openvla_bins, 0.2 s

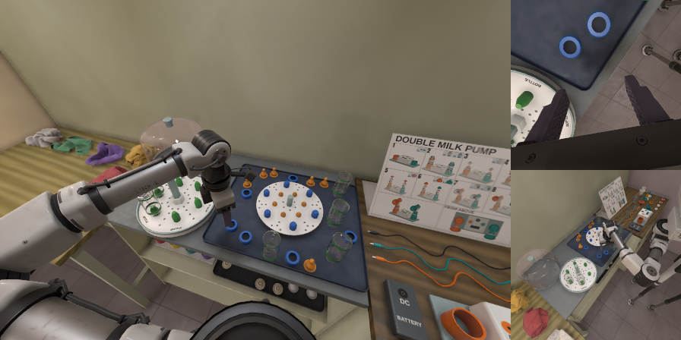R -94 122 544, -1 74 67, 44 60 -67, 66. Base. Camera 627, 0 -75 -66

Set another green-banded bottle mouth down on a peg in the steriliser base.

164 140 121 127 122 123 154 128 128 128
